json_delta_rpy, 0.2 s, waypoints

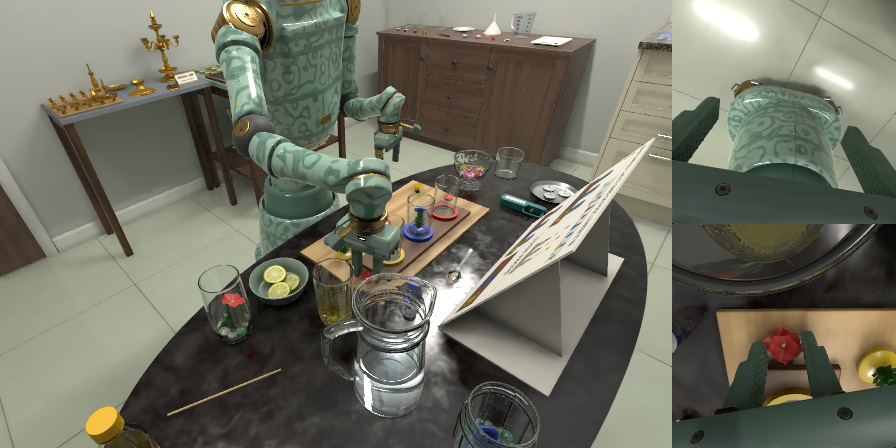R 554 -471 773, -1 0 -100, -100 0 1, 31. L 341 71 722, 0 0 -100, 0 -100 0, 110. Base. Camera 820 -968 1300, -46 68 -58, 85 53 -5

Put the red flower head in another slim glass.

{"right": {"position": {"x": -0.6, "y": 0.3, "z": -1.0}, "rotation": {"roll": -0.1, "pitch": -0.2, "yaw": 0.0}, "grip": 0.24}, "left": {"position": {"x": -0.2, "y": 0.2, "z": 0.7}}, "base": {"forward": -0.4, "left": -0.2, "turn_left": 0.0}}
